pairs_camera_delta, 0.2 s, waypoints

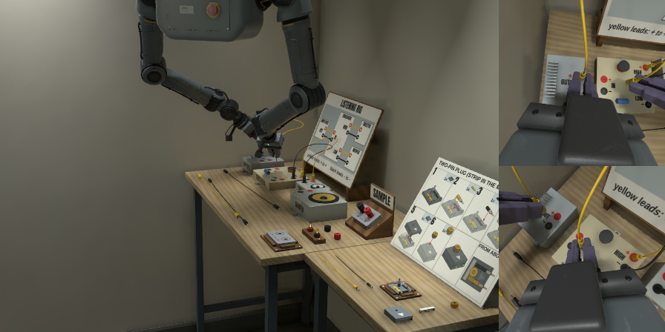R 106 -51 2531, 25 50 83, 93 9 -34, 10. L 61 -95 2638, 68 64 35, 23 27 -93, 10. Base. Camera 1580, 0 -96 -27

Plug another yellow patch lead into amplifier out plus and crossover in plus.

R: position x=+3 y=+10 z=+35 rotation rx=+0.0 ry=-0.1 rz=+0.5 grip=-10 | L: position x=+12 y=+14 z=+12 rotation rx=+0.0 ry=-0.5 rz=-0.1 grip=-10 | base forward=+0 left=+0 turn_left=+0.0
